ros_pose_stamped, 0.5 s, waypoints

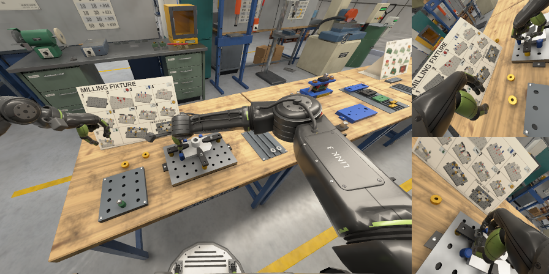R 520 116 79, 1 -1 -100, 94 35 1, 10, tips 18 29 107, 18 63 108, 6 44 65, -10 42 57, -21 41 52. L 488 403 162, -1 0 -100, -91 42 0, 29, tips 15 -25 124, 23 -69 125, 6 -69 126, -10 -40 66, -21 -39 60. Base. Head -1 46. Camera 104 2 564, 69 -1 -72, -2 -100 0
right_pose: {position: {x: 0.5203, y: 0.1157, z: 0.0795}, orientation: {x: 0.571, y: 0.821, z: 0.000, w: 0.006}}
right_gripper: {position: 0.0098}
right_thumb: {thumb_x: 0.0182, thumb_y: 0.0289, thumb_z: 0.1070}
right_index: {index_x: 0.0177, index_y: 0.0631, index_z: 0.1080}
right_middle: {middle_x: 0.0061, middle_y: 0.0443, middle_z: 0.0646}
right_ring: {ring_x: -0.0097, ring_y: 0.0421, ring_z: 0.0573}
right_little: {little_x: -0.0214, little_y: 0.0409, little_z: 0.0524}
left_pose: {position: {x: 0.4877, y: 0.4030, z: 0.1616}, orientation: {x: 0.540, y: -0.842, z: 0.000, w: 0.004}}
left_gripper: {position: 0.0291}
left_thumb: {thumb_x: 0.0151, thumb_y: -0.0249, thumb_z: 0.1241}
left_index: {index_x: 0.0235, index_y: -0.0687, index_z: 0.1251}
left_middle: {middle_x: 0.0064, middle_y: -0.0692, middle_z: 0.1255}
left_ring: {ring_x: -0.0097, ring_y: -0.0401, ring_z: 0.0657}
left_little: {little_x: -0.0214, little_y: -0.0390, little_z: 0.0598}
base: {forward: 0.0000, left: 0.0000, turn_left: 0.000}
head: {pan: -0.018, tilt: 0.804}

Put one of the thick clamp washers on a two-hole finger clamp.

right_pose: {position: {x: 0.5204, y: 0.1132, z: 0.0792}, orientation: {x: 0.571, y: 0.821, z: -0.001, w: 0.002}}
right_gripper: {position: 0.0000}
right_thumb: {thumb_x: 0.0181, thumb_y: 0.0315, thumb_z: 0.1053}
right_index: {index_x: 0.0181, index_y: 0.0582, index_z: 0.1054}
right_middle: {middle_x: 0.0061, middle_y: 0.0443, middle_z: 0.0645}
right_ring: {ring_x: -0.0099, ring_y: 0.0405, ring_z: 0.0587}
right_little: {little_x: -0.0207, little_y: 0.0401, little_z: 0.0533}
left_pose: {position: {x: 0.4879, y: 0.4025, z: 0.1617}, orientation: {x: 0.540, y: -0.841, z: -0.001, w: 0.004}}
left_thumb: {thumb_x: 0.0152, thumb_y: -0.0249, thumb_z: 0.1241}
left_index: {index_x: 0.0235, index_y: -0.0692, index_z: 0.1251}
left_middle: {middle_x: 0.0064, middle_y: -0.0691, middle_z: 0.1255}
left_ring: {ring_x: -0.0098, ring_y: -0.0400, ring_z: 0.0648}
left_little: {little_x: -0.0210, little_y: -0.0391, little_z: 0.0589}
base: {forward: 0.0001, left: 0.0001, turn_left: 0.000}
